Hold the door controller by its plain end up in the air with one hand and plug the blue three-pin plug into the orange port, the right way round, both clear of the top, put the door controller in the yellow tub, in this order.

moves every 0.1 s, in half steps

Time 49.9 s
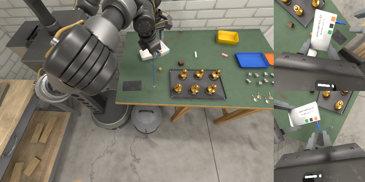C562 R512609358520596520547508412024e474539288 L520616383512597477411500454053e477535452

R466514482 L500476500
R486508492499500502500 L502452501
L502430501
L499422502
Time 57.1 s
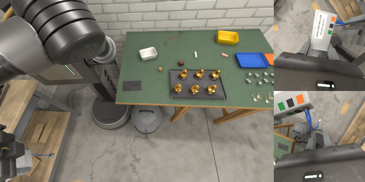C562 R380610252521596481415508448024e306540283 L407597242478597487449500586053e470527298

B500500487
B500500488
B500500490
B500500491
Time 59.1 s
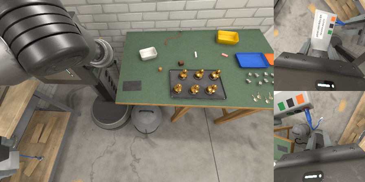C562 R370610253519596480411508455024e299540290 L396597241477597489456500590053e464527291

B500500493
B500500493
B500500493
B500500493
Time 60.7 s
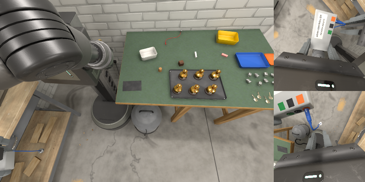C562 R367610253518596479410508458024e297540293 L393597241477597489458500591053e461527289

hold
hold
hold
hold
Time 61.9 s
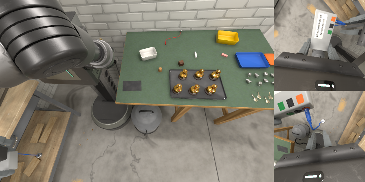C562 R369610253519596480410508456024e298540291 L395597241476597489457500590053e463527291

R494500500 L494498500
hold
R499500502
L504500501
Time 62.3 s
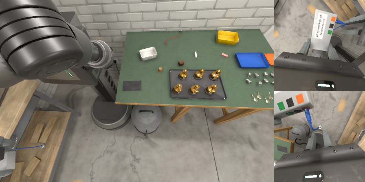C562 R368610253519596480410508457024e297540291 L394597241477597489457500590053e462527290

hold
R502498501
L500498500
R500500500
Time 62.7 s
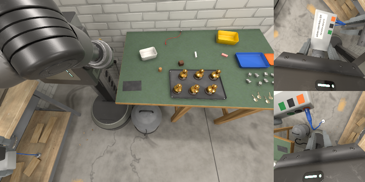C562 R368610253519596480410508457024e298540291 L394597241477597489457500590053e462527290

hold
hold
hold
hold
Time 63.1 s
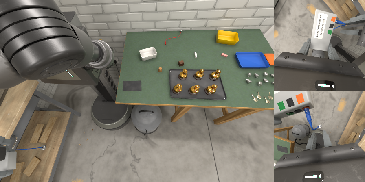C562 R368610253519596480410508457024e298540291 L394597241477597489457500590053e462527290

hold
hold
hold
hold
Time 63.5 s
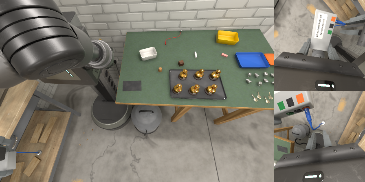C562 R368610253519596480410508457024e298540291 L394597241477597489457500590053e462527290

hold
hold
hold
hold
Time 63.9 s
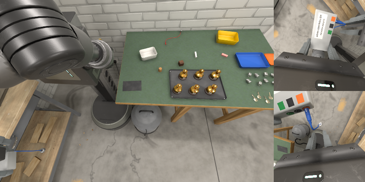C562 R368610253519596480410508457024e298540291 L394597241477597489457500590053e462527290

hold
hold
hold
hold
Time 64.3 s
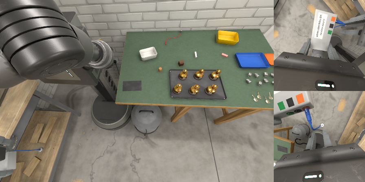C562 R368610253519596480410508457024e298540291 L394597241477597489457500590053e462527290

hold
hold
hold
hold
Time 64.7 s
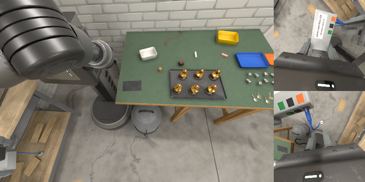C562 R368610253519596480410508457024e298540291 L394597241477597489457500590053e462527290

hold
hold
B500500504
B500500511
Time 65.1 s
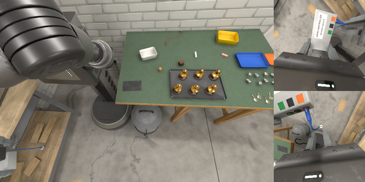C562 R369610253519596480411508456024e298540291 L395597241477597489456500590053e462527290

B500500520
B500500527
L504498501 B500500533
B500500540
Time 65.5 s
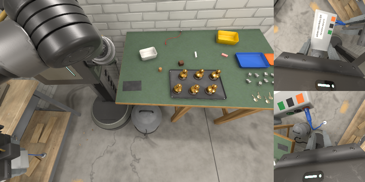C562 R379610252521596481415508449024e304540285 L406597242478597487449500586053e468527296

R502500501 L501498502 B500500546
L501500502 B500500553
B500500559
R504498501 L504498501 B500500563
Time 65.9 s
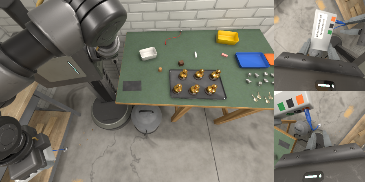C562 R399610252523596485424508435024e319540273 L427597247480597484436500577053e479527309

B500500568
B500500572
B500500577
B500500579
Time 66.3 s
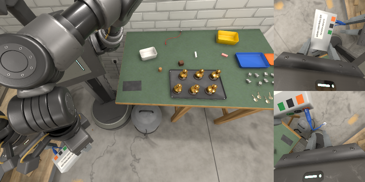C562 R425610257526596490440508420024e342540260 L454597258484597480421500561053e491527330

L501500502 B500500582
B500500583
B500500585
B500500585
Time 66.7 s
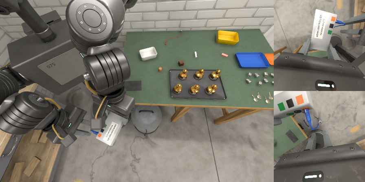C562 R453610270527596497462508408024e371540252 L481597278490597476408500539053e498527357

B500500585
R499500502 B500500585
B500500583
B500500582
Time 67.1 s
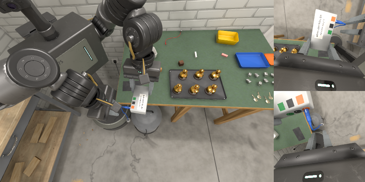C562 R477610289527596504486508401024e402540252 L501597304496597475401500515053e499527384

B500500579
B500500577
B500500572
B500500568
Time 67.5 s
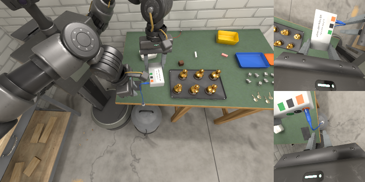C562 R493610311526596510508508401024e429540258 L514597331502597474400500493053e494527409

B500500563
B500500558
R499498498 L499498498 B500500553
B500500546
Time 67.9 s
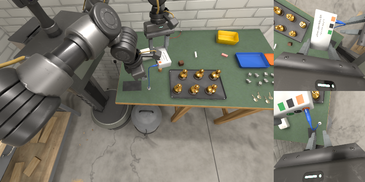C562 R502610329524596514525508403024e449540267 L519597352506597475403500476053e485527427

L499498498 B500500539
R497500497 B500500532
B500500526
B500500519
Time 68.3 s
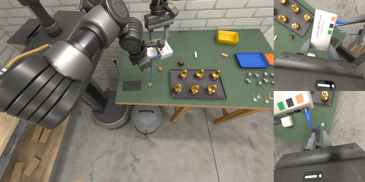C562 R505610339522596516533508406024e459540273 L520597364508597476406500467053e479527436

L499498498 B500500511
B498500504
R499500498 B490500501
L497498497 B478500500
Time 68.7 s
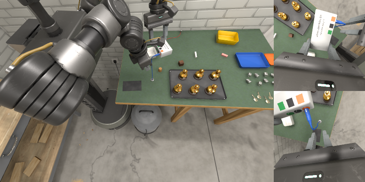C562 R504611341522596517535509407024e459540275 L519598366508597476406499466053e476527438

B471500499
B476500499
hold
B499500496
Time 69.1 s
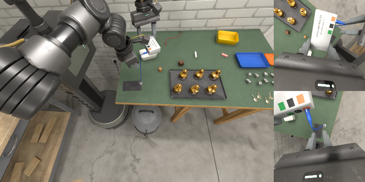C562 R493609343523596516535508406024e450540276 L507596368510596476406501466053e467527440

B501500491
B501500485
B500500479
R485492500 B500500473
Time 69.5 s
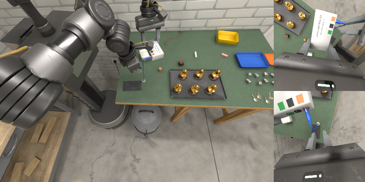C562 R494610337523596516530508405024e447540273 L510597361507597475404500471053e471527436

B499500468
B500500462
R507504496 L507504496 B500500458
B501500452
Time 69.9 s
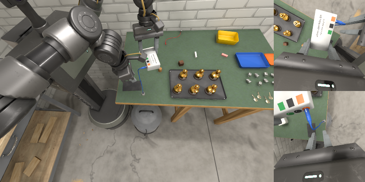C562 R489611323524596513519508402024e435540266 L508598345504597475402500482053e476527426

B500500447
B500500443
B500500439
B500500435
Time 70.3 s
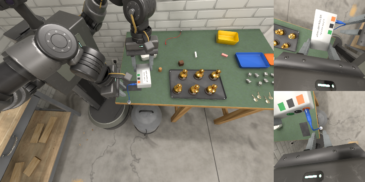C562 R478610305527596508501508400024e416540258 L500597323500597474400500499053e484527408

B500500430
B500500428
R496498499 B500500425
L496498499 B500500422
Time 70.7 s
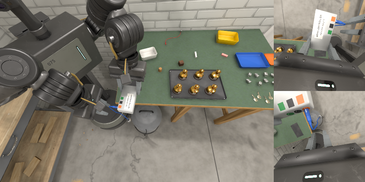C562 R460610285528596502479508402024e390540253 L486597298494597475402500521053e488527385

B500500420
B500500417
B500500415
B500500414
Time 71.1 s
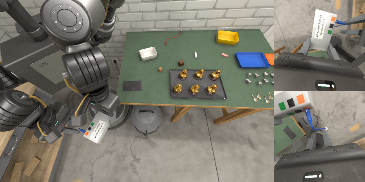C562 R436610267527596496456508410024e360540254 L464597274488597477410500544053e488527358

R498500501 B500500413
B500500412
B500500413
B500500411
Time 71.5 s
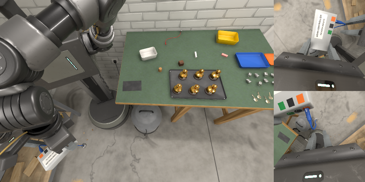C562 R406610256525596489434508425024e330540262 L435597255483597481425500566053e480527330

B500500414
B500500414
B500500415
B500500418
